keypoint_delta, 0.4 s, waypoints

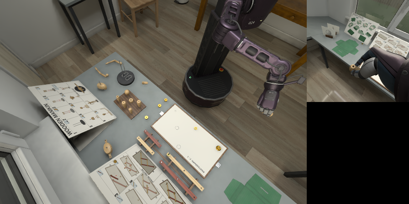R 500 628 264, 34 91 -22, -55 0 -83, 6, tips 13 24 105, 13 49 106, 6 37 57, -8 34 50, -18 34 45. Base. Camera 1606, -2 89 46, 100 2 0

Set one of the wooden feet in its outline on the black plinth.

R499499500497501494504501504t501507499i501493498m500500499r500500499l500499500 B510505483
